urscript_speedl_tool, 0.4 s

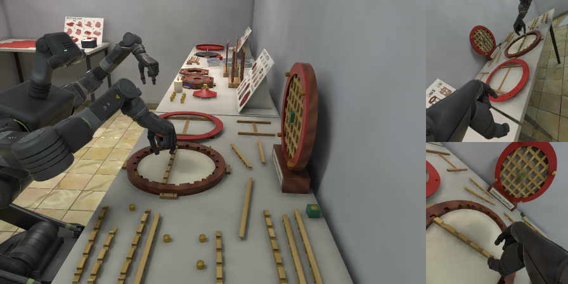R -140 461 915, 6 100 -1, 100 -6 -2, 18, tips 15 24 125, 15 70 126, 6 43 74, -10 40 66, -21 39 59. L -294 394 1515, 13 98 -12, -73 18 66, 41, tips 15 -8 124, 15 -85 126, 6 -44 74, -10 -40 66, -21 -39 60. Base. Camera 547, 1 42 91, 100 -4 0

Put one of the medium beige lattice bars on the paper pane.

speedl(in_tool([-0.231, -0.091, -0.007, 0.01, 0.02, -0.06]), a=5) # right
rq_move(209) # right
set_thumb([0.000, 0.000, 0.000]) # right
set_index([0.000, 0.000, 0.000]) # right
set_middle([0.000, 0.000, 0.000]) # right
set_ring([0.000, 0.000, 0.000]) # right
set_little([0.000, 0.000, 0.000]) # right
speedl(in_tool([0.001, -0.001, 0.000, 0.00, 0.00, 0.00]), a=5) # left
rq_move(147) # left
set_thumb([0.000, 0.000, 0.000]) # left
set_index([0.000, 0.000, 0.000]) # left
set_middle([0.000, 0.000, 0.000]) # left
set_ring([0.000, 0.000, 0.000]) # left
set_little([0.000, 0.000, 0.000]) # left
set_base([0.000, 0.000, 0.000])
